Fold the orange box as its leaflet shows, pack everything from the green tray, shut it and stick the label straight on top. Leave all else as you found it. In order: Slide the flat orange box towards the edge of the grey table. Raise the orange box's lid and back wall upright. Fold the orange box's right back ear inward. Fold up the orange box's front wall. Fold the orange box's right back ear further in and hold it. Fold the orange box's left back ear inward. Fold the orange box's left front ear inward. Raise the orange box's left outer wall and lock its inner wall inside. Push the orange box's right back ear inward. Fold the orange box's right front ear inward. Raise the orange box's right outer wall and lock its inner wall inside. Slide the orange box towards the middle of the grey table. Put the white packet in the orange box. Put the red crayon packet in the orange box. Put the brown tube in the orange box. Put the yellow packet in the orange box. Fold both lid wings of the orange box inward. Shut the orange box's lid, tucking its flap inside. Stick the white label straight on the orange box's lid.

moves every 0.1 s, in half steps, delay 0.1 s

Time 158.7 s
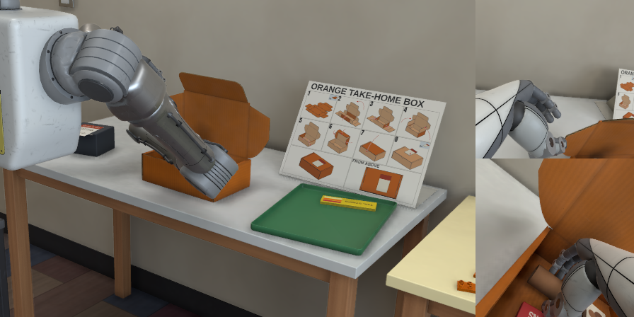C518 R468651691504600505557494582045t513519634i525580635m506580635r489581631e489615588 L443598724564571470460497409033t515474634i525425635m507424635r489423632e322593683

R501456498
R501464498
R501484498
hold
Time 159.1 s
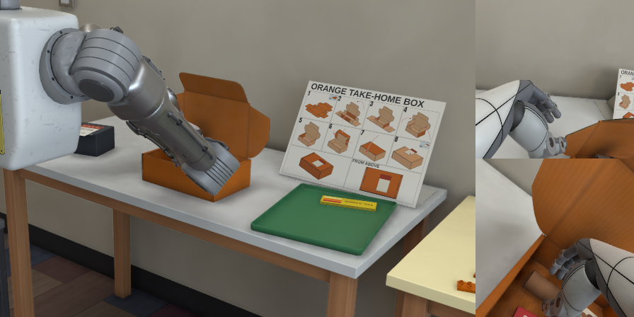C518 R467645691504600505557494582043t514521634i525580635m506580635r489581631e490614590 L443598724564571470460497409033t515474634i525425635m507424635r489423632e322593683

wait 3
R502498496
hold
R502500496
hold
hold
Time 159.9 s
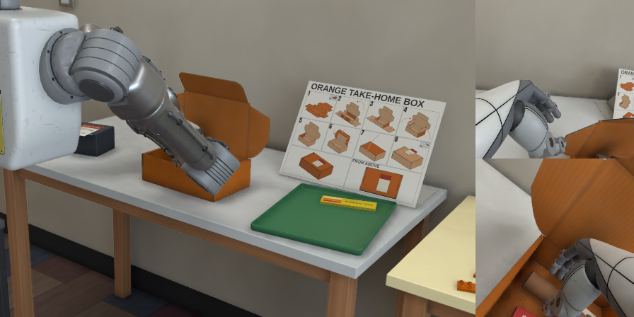C518 R468645691504600505557494582043t514521634i525580635m506580635r489581631e490614590 L443598724564571470460497409033t515474634i525425635m507424635r489423632e322593683

hold
R497452492496500503500t499497500i500503500m500504500r500503500e510480516
R495410487493500505500t499493500i500507500m500507500r500507500e515464528
R500404482493498505500i500507500m500507500r500507500
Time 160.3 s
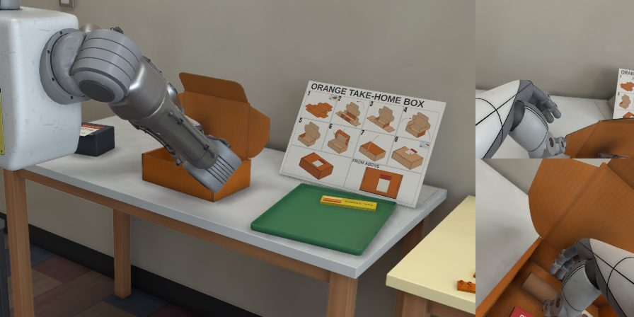C518 R467639691503600503557496582047t513519634i525582636m506583635r489583631e491613590 L443598724564571469460497409033t515474634i525425635m507424635r489423632e322593683

R511430479494498504500
R529458465496498503500
R548478452497496501500
R572492431499494502500
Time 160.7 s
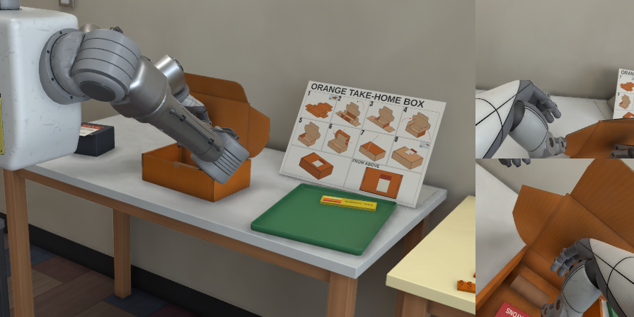C518 R471627685500600500556500583058t513514634i525588636m507588635r489588631e495608592 L443598724564571469460497409033t515474634i525425635m507424635r489423632e322593683

R591498416499492502500e570506409
R601500405500492500500e575502394
R604498402500490500500e572496386
R604500402498490499500e563492382
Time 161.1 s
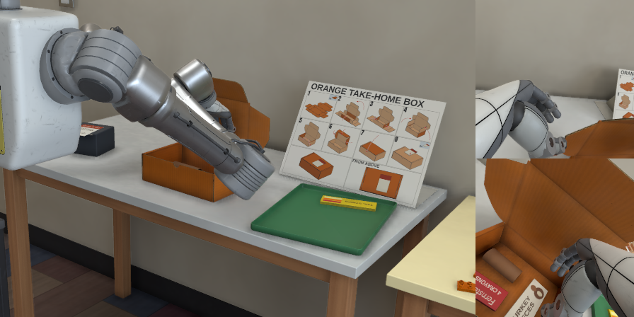C518 R490626668500600500551500586058t513514634i525588635m507588635r489588631e509610574 L443598723564571469460497409033t515474634i525425635m507424635r489423632e322593683

R606500403497492501500e558484379
R607502410499492502500e550476382
R611502421500490500500
R618500442500490500500
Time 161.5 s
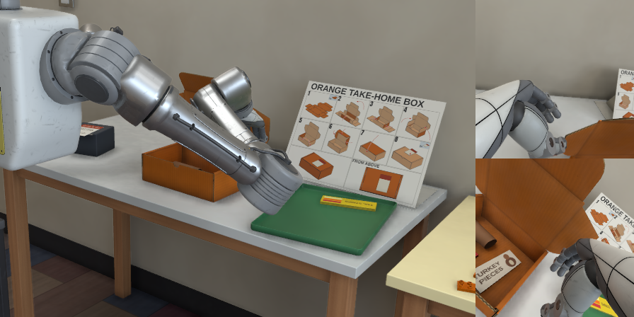C518 R512627649499600500545500589058t513514634i525588635m507588635r489588631e521607548 L443598723564571470460497409033t515474634i525425635m507424635r489423632e322593683

R625502464498490499500
R631504487500490500500
R636506505500490500500
R639506513501490498500
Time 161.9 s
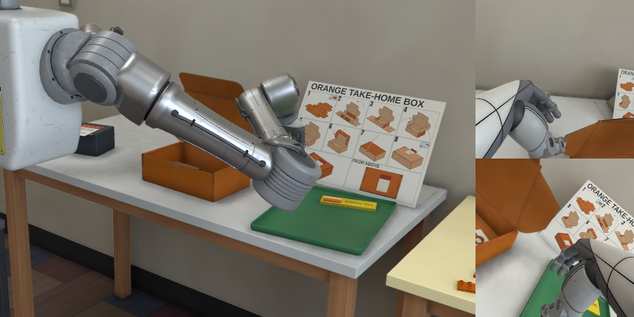C518 R539628643499600499538501592058t513514634i525588635m507588635r489588631e528599534 L443598723564571470460497409033t515474634i525425635m507424635r489423632e322593683

R640504516501488498500
R641504517501488498500
R630504518501490498500
R581502511501494498500
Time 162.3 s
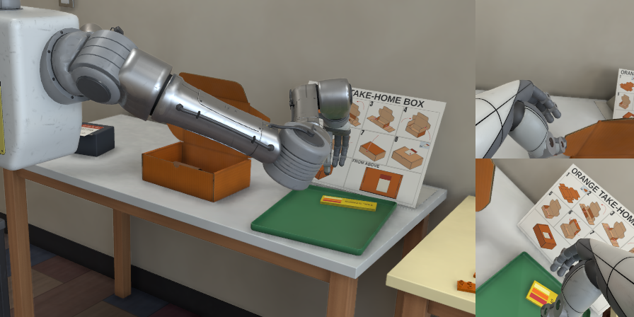C518 R568629647499600499530501595058t513514634i525588635m507588635r489588631e532590539 L443598723564571470460497409033t515474634i525425635m507424635r489423632e322593683

hold
R500498500
hold
R496498500501500498500
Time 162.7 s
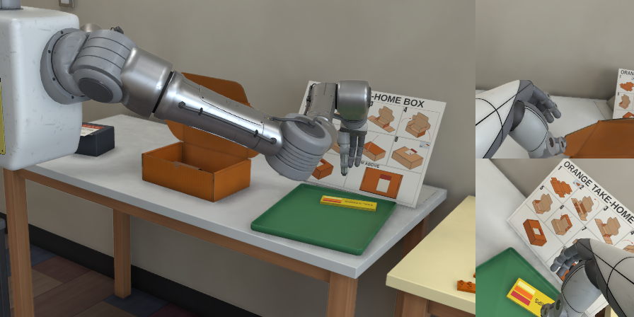C518 R576630648499600499528501596058t513514634i525588635m507588635r489588631e533587544 L443598723564571470460497409033t515474634i525425635m507424635r489423632e322593683

hold
R498498499
hold
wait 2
R496498500
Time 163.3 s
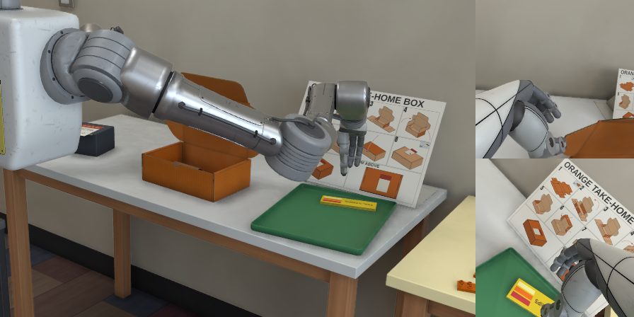C518 R575630648500600499528501596058t513514634i525588635m507588635r489588631e533587544 L443598723564571470460497409033t515474634i525425635m507424635r489423632e322593683

hold
hold
hold
R497544501
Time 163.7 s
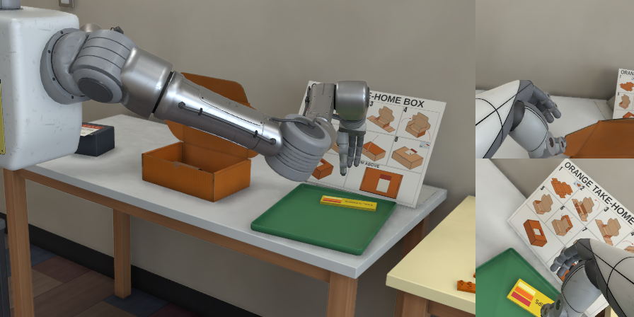C518 R575630648500600499528501596058t513514634i525588635m507588635r489588631e533587544 L443598723564571470460497409033t515474634i525425635m507424635r489423632e322593683

R496590503
R495606502
R498586499
R499558497
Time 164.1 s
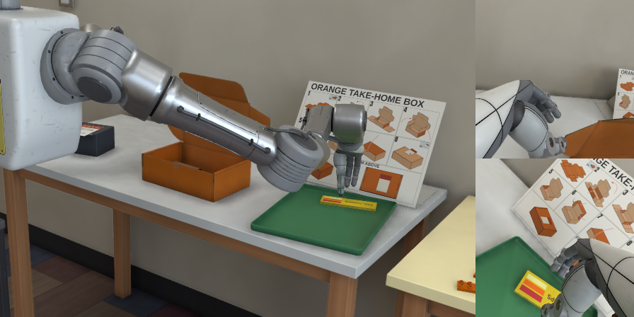C518 R575648649500600499528501596058t513514634i525588635m507588635r489588631e529595547 L443598724564571470460497409033t515474634i525425635m507424635r489423632e322593683

R496536498
R496516498
hold
hold
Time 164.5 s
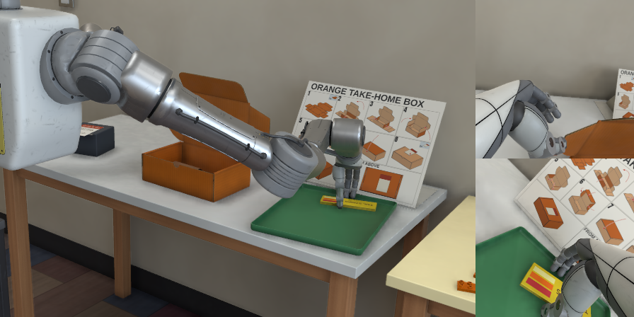C518 R575653649500600500528500596058t513514634i525588635m506588635r489588631e528597547 L443598723564571470460497409033t515474634i525425635m507424635r489423632e322593683

hold
Rt501505500i500496500m500497500r500496500
Rt501507500i500495500m500495500r500495500
Rr500495500
Ri500495500m500495500r500495500
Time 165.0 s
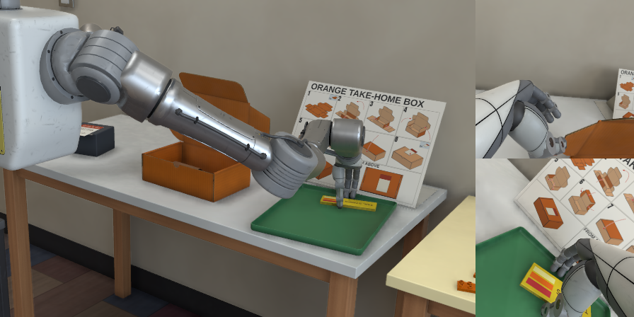C518 R575653649500600500528500596054t513516634i525587635m506586635r489585631e528597547 L443598723564571470460497409033t515474634i525425635m507424635r489423632e322593683

Rt501505500i500495500m500495500r500495500
Rm500495500r500495500
Rt501504500i500495500m500495500r500495500
Rt500500499i500495500m500501500r500495500
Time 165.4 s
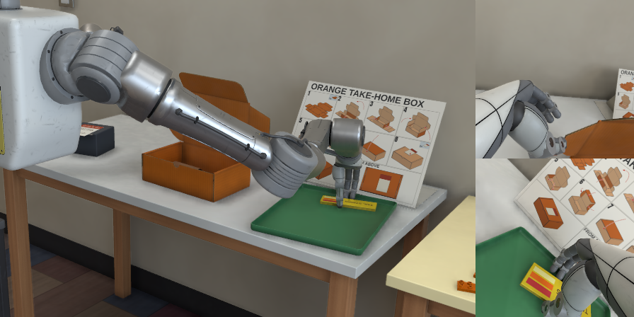C518 R575653649500600500528500596048t513519634i525585636m506579635r489578632e528597547 L443598723564571470460497409033t515474634i525425635m507424635r489423632e322593683

Ri500494500m500501500r500494500
Rt500501500r500500499
Rt500501500i500494499
Rt500501500r500501500
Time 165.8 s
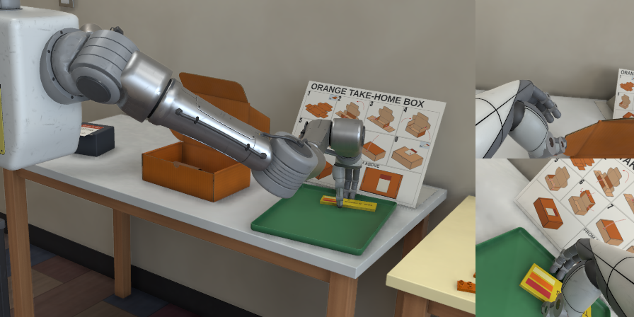C518 R575653649500600500528500596048t513518634i525584636m506580635r489576631e528597547 L443598723564571470460497409033t515474634i525425635m507424635r489423632e322593683

Ri499494500
Ri499496500
Rt500503500i499500500
Rt501508499i500497499m500498499r500498500
Rt501512499i500495499m500497499r500498499
Rt501512498i499494499r500497499
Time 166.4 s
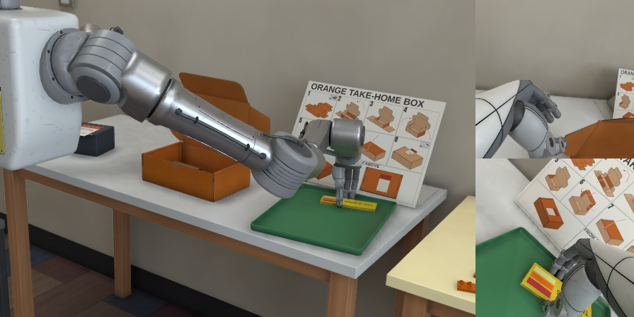C518 R575653649500600500528500596043t514520634i525580635m506579635r489577631e527597547 L443598723564571470460497409033t515474634i525425635m507424635r489423632e322593683

R499496497t501511499i499493499m500497500
R499486497t500511498r500498500
R498464499t500511498m500496499
R498436499t500511498
R498436499t500511498i500493499r500498500
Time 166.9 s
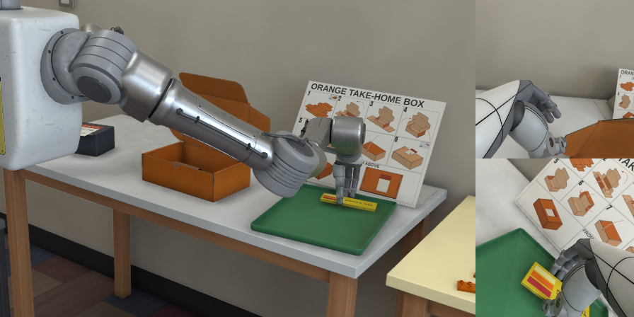C518 R575649649500600499528501596042t514521634i525579635m506579635r489575631e529595546 L443598723564571470460497409033t515474634i525425635m507424635r489423632e322593683

R498464499t500511498
Rt500511498
R499500497t500511498r500498500
Rt500511498
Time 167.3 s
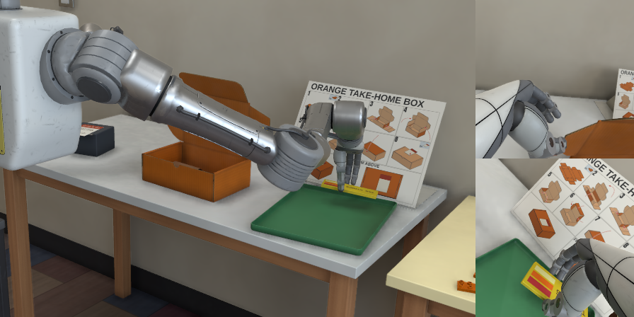C518 R575642649500600499528501596042t514521634i525579635m506579635r489574631e530593546 L443598723564571470460497409033t515474634i525425635m507424635r489423632e322593683

R495480493500498500500t500511498r500499500
R487452487t500511498
R469440482501492498500t500511498
R447450480501484498500t500511498
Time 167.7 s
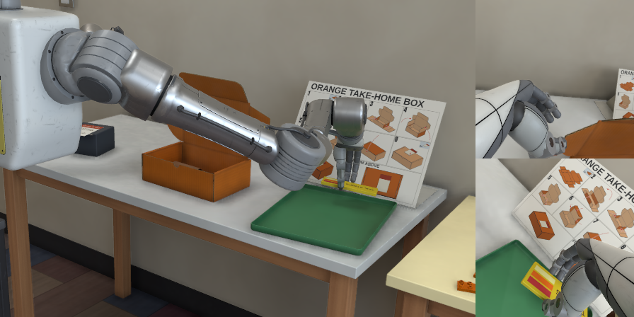C518 R573636648500600500527500596042t514521634i525579635m506579635r489573632e532591542 L443598723564571470460497409033t515474634i525425635m507424635r489423632e322593683

R424466482499474497500t500511498
R402480482499466497500t500511498
R382486481500458496500t500511498e503496466
R368486479498454495500t500511498
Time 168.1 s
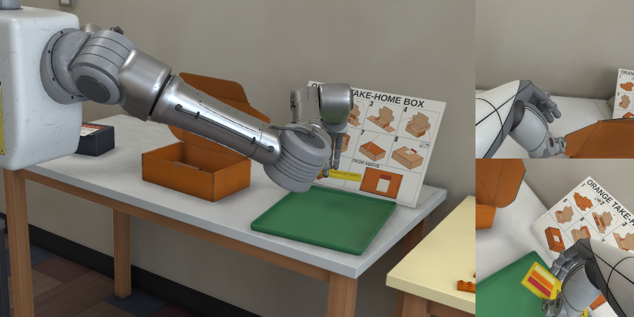C518 R559631644503600500511500599042t514521634i525579635m506579635r489573632e532590535 L443598723564571470460497409033t515474634i525425635m507424635r489423632e322593683

R362486481498450495500t500511498
R363486488499450497500t500511498
R368490501499450497500t500511498
R372492519498450499500t500511498
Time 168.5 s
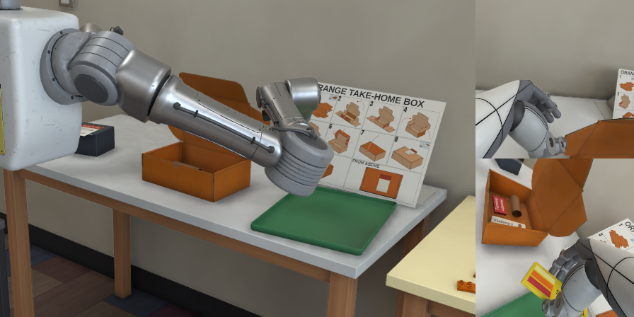C518 R529628641508600502473501596042t514521634i525579635m506579635r489573632e533590530 L443598723564571470460497409033t515474634i525425635m507424635r489423632e322593683

R378496540498448499500t500511498
R383500560499448502500t500511498
R389504574499450502500t500511498
R395504582499450502500t500511498
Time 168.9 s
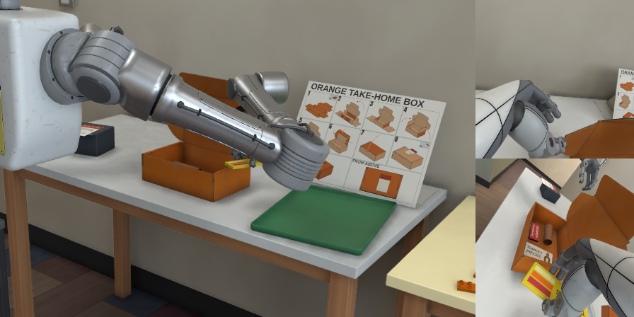C518 R505627650508600503441502581042t514521634i525579635m506579635r489573632e531591547 L443598723564571470460497409033t515474634i525425635m507424635r489423632e322593683

R406506572500456500500t500511498
R425506557502466501500t500511498
R451514536502478501500t500511498
R475524519502488501500t500511498
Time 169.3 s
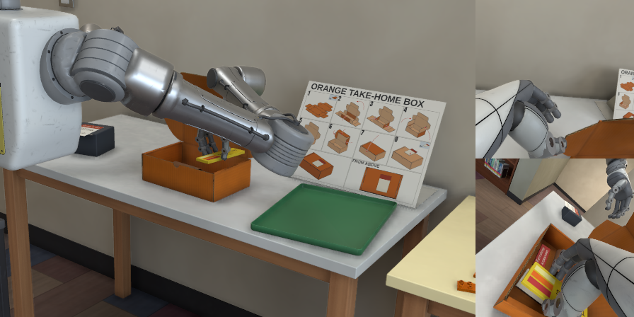C518 R487629664507600505420502560042t514521634i525579635m506579635r489573632e525592566 L443598724564571470460497409033t515474634i525425635m507424635r489423632e322593683

R492540507t500511498
R500556500t499511498
R503566499t499511498
R504566502t499511498
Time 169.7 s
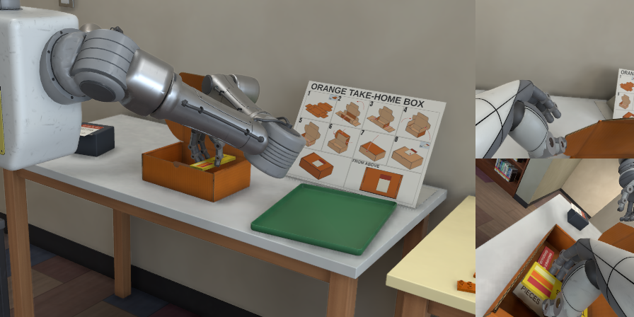C518 R485637666506600505418502558042t514521634i525579635m506579635r489573632e523595566 L443598723564571470460497409033t515474634i525425635m507424635r489423632e322593683

R502558501t499511498
R500544500t499511498
R501524498t499511498
R501510498t499511498
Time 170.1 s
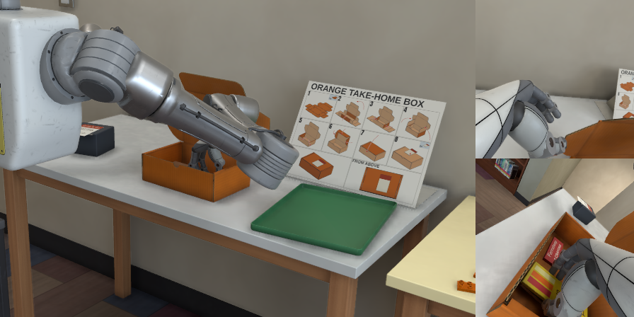C518 R486650667506600506418502558042t514521634i525579635m506579635r489573632e520601566 L443598724564571470460497409033t515474634i525425635m507424635r489423632e322593683

R500504496500500500500t499511498i499494499
Rt499511498
Rt499511498
Rt500506500i500497500m500499500
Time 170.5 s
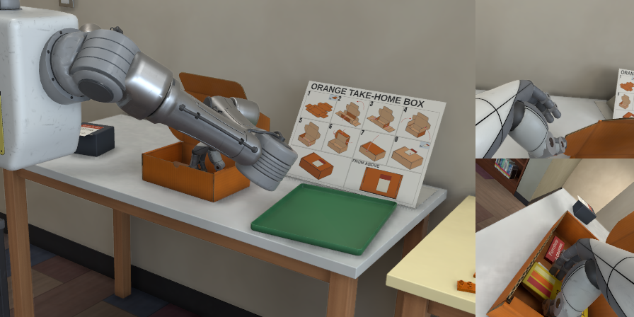C518 R486650667506600506418501558042t514521634i525578635m506578635r489573631e520601566 L443598723564571470460497409033t515474634i525425635m507424635r489423632e322593683

Rt500501500i501500500m500500501
Rt500499500i500501500m500501500r500501500
Rr500502500
Ri500502500m500501499
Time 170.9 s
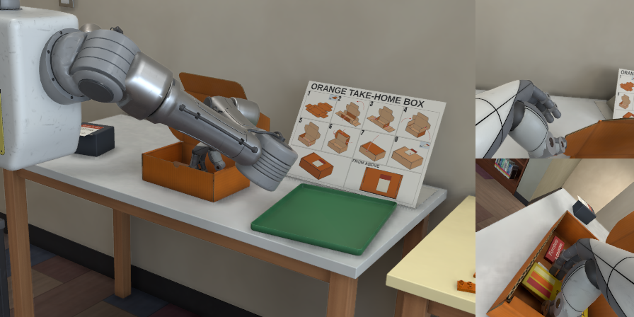C518 R486651667506600506418501558044t513519634i525579635m506579635r489573631e520601566 L443598723564571470460497409033t515474634i525425635m507424635r489423632e322593683

Rt500500499m500502500r500502500
Rt500497499i500506500m500504500r500504500
Ri500506501
Rt500498500i500507501
hold
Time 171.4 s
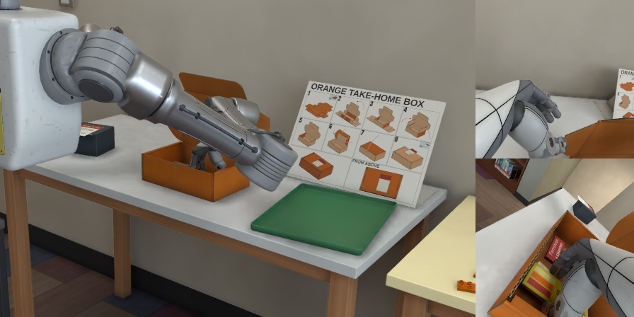C518 R486651667506600506418501558050t513516633i525581634m506583635r489578631e520601565 L443598723564571470460497409033t515474634i525425635m507424635r489423632e322593683

R499490497t500500501i500506501
R499466497i501506501
R501458498t500501500i500502500m500501500r500501500
R501472498t500501500i500498500r500504500
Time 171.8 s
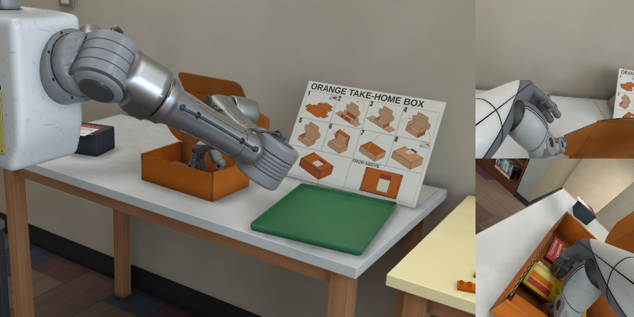C518 R486648667506600506418502558054t513516634i525587636m506583635r489579631e521600566 L443598724564571470460497409033t515474634i525425635m507424635r489423632e322593683

Rr500507500
Rm500501500
hold
hold
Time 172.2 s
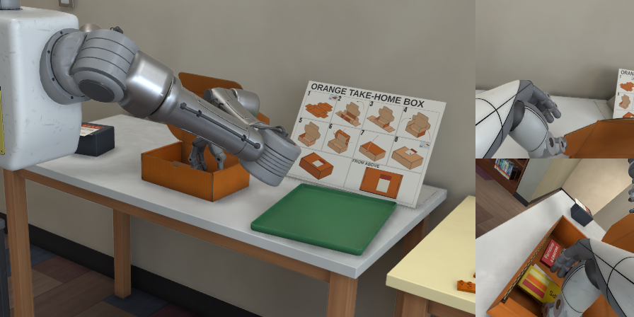C518 R486645667506600506418502558052t513517634i525585636m506585635r489585631e521599566 L443598724564571470460497409033t515474634i525425635m507424635r489423632e322593683

R498458495505526489500t500502500i500498500m500499500r500498500 L498498490501498498500
R497420492511552483500t501505500i500495500m500496500r500495500 L497498483
R504406487512562488500i500495500r500495500 L497496483503498499500
R520416483509560500500t501504500i500494500m500496500r500495500
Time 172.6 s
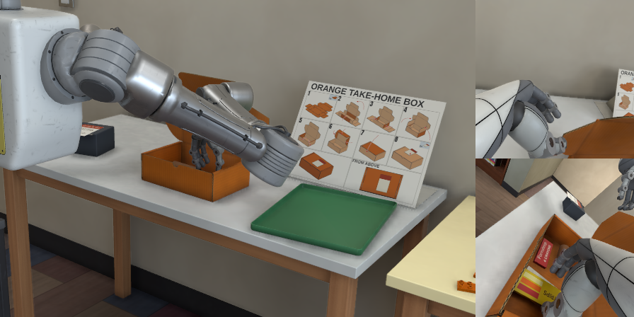C518 R486635666515599508434504575046t514520634i525582636m506582635r489582631e523598562 L443598722565570471461498408033t515474634i525425635m507424635r489423632e321594682

R547428477506556519500t501503501i500495500m500496501r500495500e507508463 L501500498
R569438469505554536500t501503501m500496501
R580442461504552547500t500501500m501500500
R585442460504552551500t501508498i500496499m500497499
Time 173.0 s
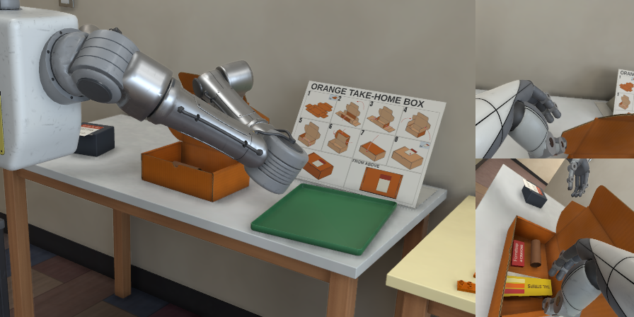C518 R496620661501600507469493595037t514524635i525576636m506578636r489577631e526599551 L443598722565571471461498408033t515474634i525425635m507424635r489423632e321594682

R583442459505552552500t500502500i500500499m500498500
R582444460505552549500i500501500
R576448464504550547500
R571454475505546545500t500499500
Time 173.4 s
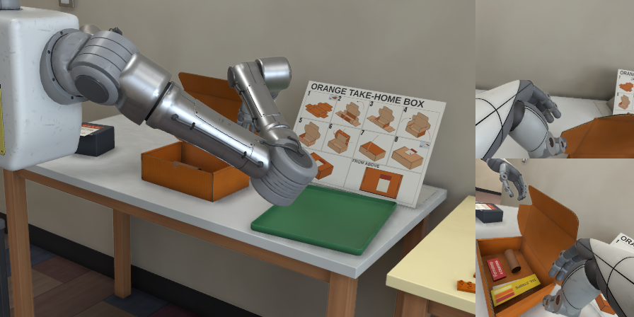C518 R510610654473595515505486599033t515526634i525575635m507576635r489576631e527600540 L443598721565571471461498408033t515474634i525425635m507424635r489423632e321594682

R564462496504544542500
R561468521504542542500
R558474554503544544500
R555480574504544542500
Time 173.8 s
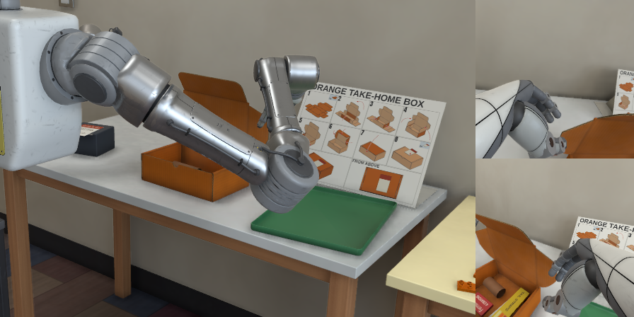C518 R523601654451582529540491591034t514525634i525576635m507576636r489576631e527601536 L443598721565571471461498408033t515474634i525425635m507424635r489423632e321594682

R533488554503530526500
R512494521
hold
hold
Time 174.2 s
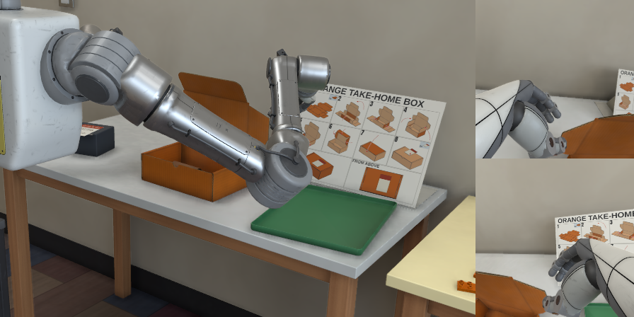C518 R531598665443571542559501581034t514525634i525576635m507576636r489576631e525602545 L443598722565571471461498408033t515474634i525425635m507424635r489423632e321594682

hold
hold
R497500501
R497500501
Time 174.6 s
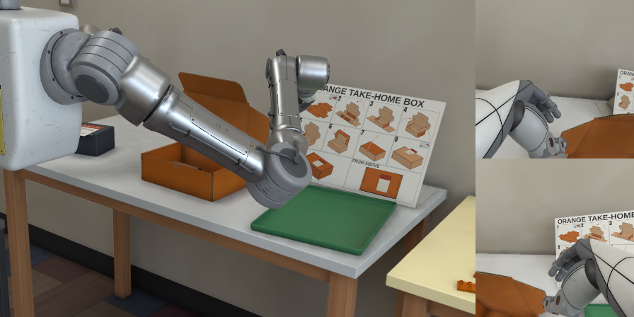C518 R531598665443571542559500581034t514525634i525576635m507576636r489576631e525602545 L443598722565571471461498408033t515474634i525425635m507424635r489423632e321594682

hold
hold
R487510507t500502500i500499500m500498500r500498500 L510512494t500499500i500502500m500501500r500503500
R477524515t501506500i500495500m500494500r500495500 L521524490t501495500i500505500m500504500r500506500
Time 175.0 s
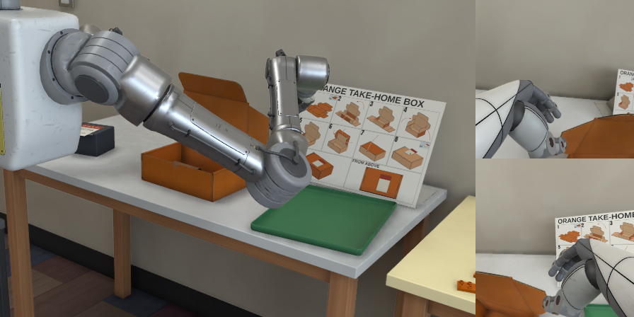C518 R531598665443571542559500581034t514525634i525576635m507576636r489576631e525603546 L443598722565571471461498408033t515474634i525425635m507424635r489423632e321594682

R470532521500498500500r500495500 L529532487t501496500i500505500m500504500r500506500
R470532521t501505500i500495500m500494500r500495500 L529532487501502498500t501496500i500505500m500504500r500506500
R471530519503498499500t501504500i500495500m500494500r500495500 L527530487t500497500i500505500m500504500r500506500
R471528517t501504500i500495500m500494500r500495500 L522528487i500505500m500504501r500506500
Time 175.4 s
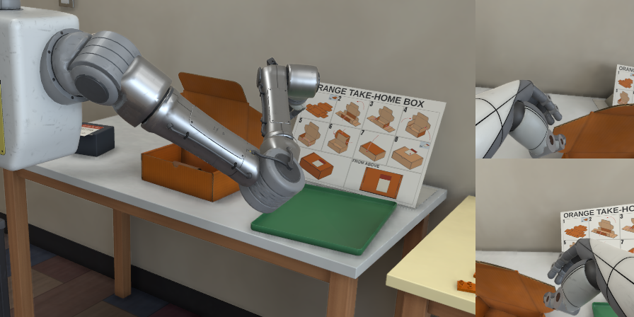C518 R524606670443571541558500581020t516533634i525569635m507567636r489569631e521607549 L450606719565570471460499408022t515469634i525432636m506430635r489432632e327600681

R481518511t501504500i500495500m500494500r500495500 L516518490t500497501i500506500m500504501r500506500
R488508505t501504500i500495500m500494500r500495500 L509508496i500506500m500505500r500506500
R496502500t501504500i500495500m500494500r500494500 Lt501496500i500506499m500506499r500506500
Rt501504500i500495500m500494499r500494500 L499500497t501494500i500506500m500506500r500506499
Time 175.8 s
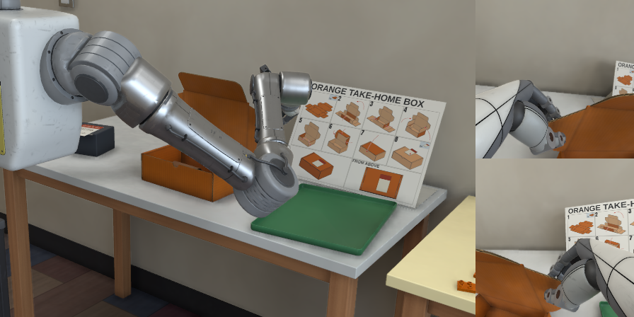C518 R521609672443571542558499581007t516538634i525563636m507560636r489562632e519609550 L452609718565570471460499408012t516465635i525439635m506436635r489440632e329602680

Rt501504500i500495500m500495499r500494500 Lt501494500i500505500m500505500r500505499
Rt501504500i500494500r500495500 Lt501495500i500504500m500505500
Rt500504499i499498499m500498499r500496500 Lt501494500m500506500
Rt501513495i498494497m499496498r500496500 Lt501494498i499504499m500501499
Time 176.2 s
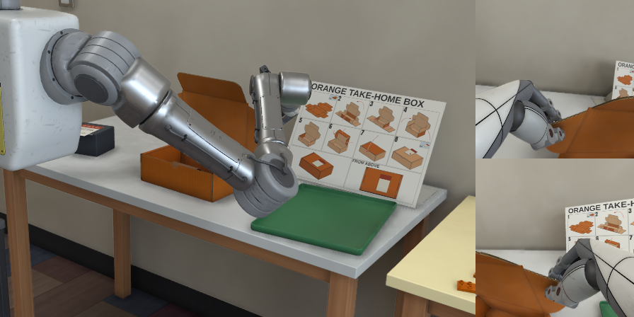C518 R521609672443571542558499581001t517540635i525557636m507557636r489556632e519609550 L452609718565570471460499408002t517461635i525444636m507442636r489444631e329602680

Rt502522491i498490495m499493497r500496498 L499496497t501485494i498509496m500502498r500502499
R499496497t502524489i498489495m499492496r500494497 Lt502477489i497514493m499505496r500504498
Rt502524490i498488495m500492496 Lt502476489i497514493
Rt502524490m500492496r500496498 Lt502476490i497515494
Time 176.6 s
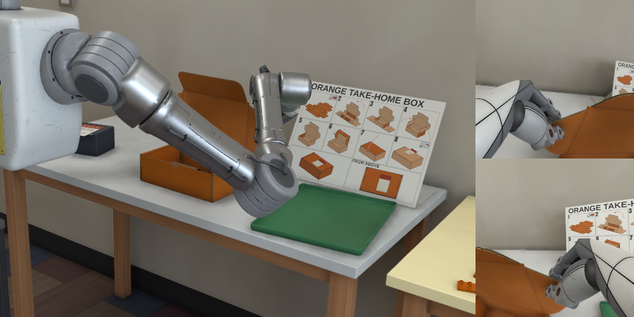C518 R521609672443571542558499582000t517542634i524556635m506556635r488555632e519609550 L452609718565570471460499408000t517458634i524444635m506444634r489444631e329602680

Rt502524490 Lt502476491
Rt502524490i498489495 Lt502476490i497515493
R495498493500510500500t502524490 L498498495500494500500t502476490
R487498487500530500500t502524490 L496498489502480501500t502476490
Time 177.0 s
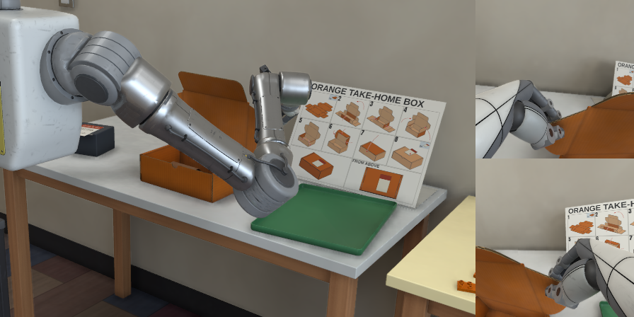C518 R521609672444571543560499580000t517542634i525556635m507555635r488555631e519610549 L452608718565570472461499408000t517458634i525445635m506444634r489444631e329603679

R480498481500546500500t502524490 L495498484503470499500t502476490
R476498481500552500500t502524490 L494498481503468499500t502476490
R475500483499554502500t502524490i498490496 L496498480503468499500t502476490
R474500485501554503500t502524490 L497500479501466498500t502476490
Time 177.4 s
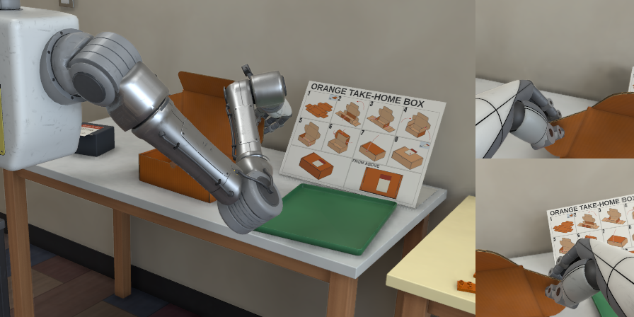C518 R518609669462571559584499555000t517542634i525555634m507556635r488556632e509621549 L451608715570571488482501402000t517458634i525444635m506444634r489444631e333611674

R469500487501552503500t501524490i498491496 L500500473499460497500t502477490
R462500488500552504500t501524490r501494497 L502502465497456496500t501477490i496515493e554542467
R456502489502552505500t501524490 L504502455496452496500t501477490e563542462
R452504489505550507500t501524490r500495498 L504504451496452494500t501477490i496516493m500504498e571544457
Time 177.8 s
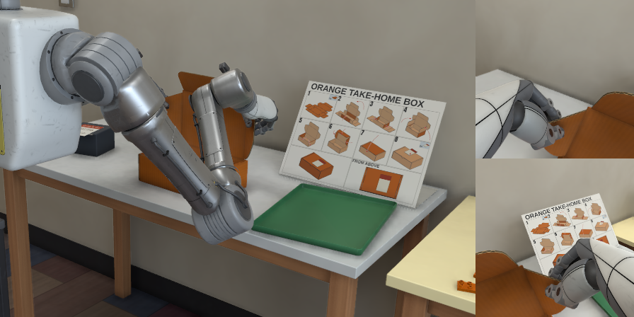C518 R513609666485570570598501520000t517542634i525556635m507556635r489555631e495630556 L451609710572569509513499401000t517458634i525444635m506444634r489444631e343619667

R449508490508544506500t501523490i497489495r500497499 L506508447498456490500t501477491e564544452
R446514491513536504500t501523490m499492496r500498499 L508514444501464485500t501477491e549544446
R445520490518528500500t501523490e454524493 L508522444506472483500t501477490i497518492e530542444
R445528490521520495500t501524490e469522473 L507528445512480481500t501477490i497518492m500504499e511540443
